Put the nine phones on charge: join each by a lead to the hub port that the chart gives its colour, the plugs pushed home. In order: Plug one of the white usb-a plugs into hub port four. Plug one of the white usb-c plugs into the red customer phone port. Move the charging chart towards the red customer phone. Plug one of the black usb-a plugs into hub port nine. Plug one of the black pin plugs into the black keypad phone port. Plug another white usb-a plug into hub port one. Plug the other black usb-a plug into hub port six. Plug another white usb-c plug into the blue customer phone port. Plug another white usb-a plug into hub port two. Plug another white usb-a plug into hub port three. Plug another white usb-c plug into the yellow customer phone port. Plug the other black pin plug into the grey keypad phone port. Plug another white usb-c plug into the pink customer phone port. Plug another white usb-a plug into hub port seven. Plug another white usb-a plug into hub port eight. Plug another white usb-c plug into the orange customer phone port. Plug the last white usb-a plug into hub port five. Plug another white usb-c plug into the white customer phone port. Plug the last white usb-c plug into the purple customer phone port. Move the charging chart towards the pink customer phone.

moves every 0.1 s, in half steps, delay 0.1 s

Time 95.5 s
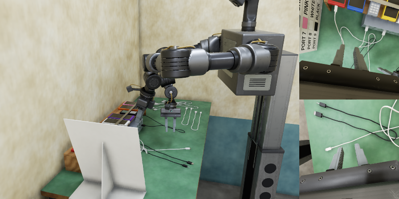C519 R531656557503595469400500491030e523564630 L486619521470595509528500596024e521539459

R564522394500416500500e499498362
R563520393500414500500e510498354
R559528402500422500500e523504359
R548544418498434501500e533518378
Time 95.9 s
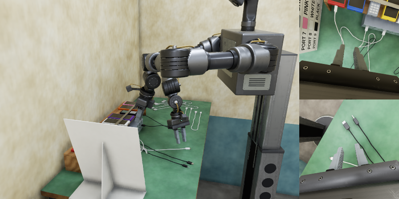C519 R545660535520595477423501436030e525565601 L485619522470595509528500596024e521538459

R532556445498454501500e537542416
R514560477e532560461
R503546498e521552492
R500524504500500500500
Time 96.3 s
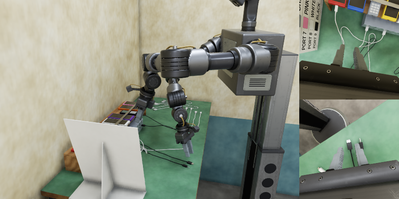C519 R551672525526595483443501418030e531574590 L485619521470595509528500596024e521538459

hold
hold
hold
hold
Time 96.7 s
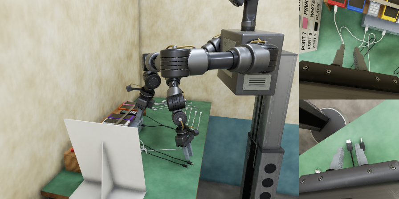C519 R551673525526595483443500418030e532575590 L485619522470595509528500596024e521538459

R501516502502504503500e508520502
R503530501501506506500e516538499
R503536501e521546503
R500530500501502502500e520540502
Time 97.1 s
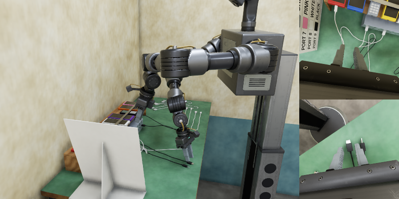C519 R551677525523596483441500419030e534581590 L485619522470595509528500596024e521538459

R501520502
hold
hold
R500500500501500502470
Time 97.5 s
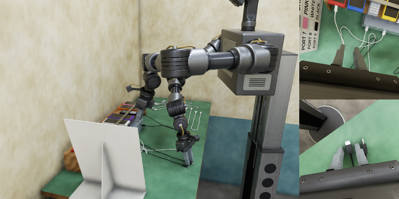C519 R551681525523596483441500419030e536584591 L485619522470595509528500596024e521538459

hold
R500500500500500500500
hold
R500494500
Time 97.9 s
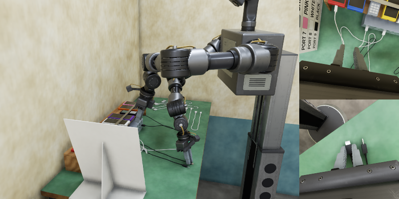C519 R551681525523596484441500419015e536584590 L485619522470595509528500596024e521538459

R500468500499500498500
R500440500
R503428501496500498500
R503434501498500497500
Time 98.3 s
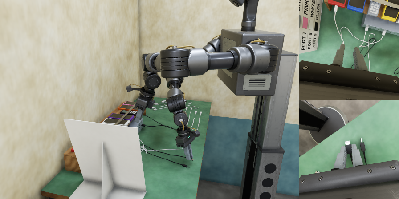C519 R551671525523596482441499419015e532579593 L485619522470595509528500596024e521538459

R500460500
R502484499
hold
hold
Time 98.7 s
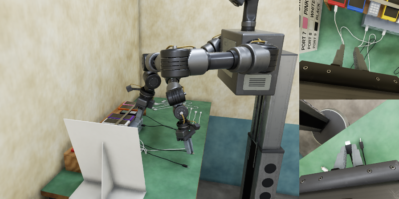C519 R551665525525595482441500419015e531576594 L485619522470595509528500596024e521538459

hold
R483498518500520500500
R464496537500544500500
R446492557497568499500
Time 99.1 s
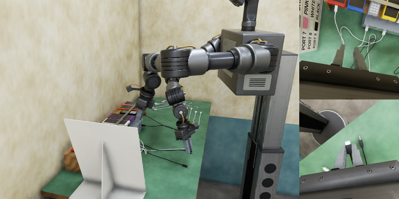C519 R548665528522595479430500429015e529577600 L486619521470595509528500596024e521538459

R435490569497582499500
R427490579500590500500e494512615
R428490578500590500500e500506602
R426488577500592500500
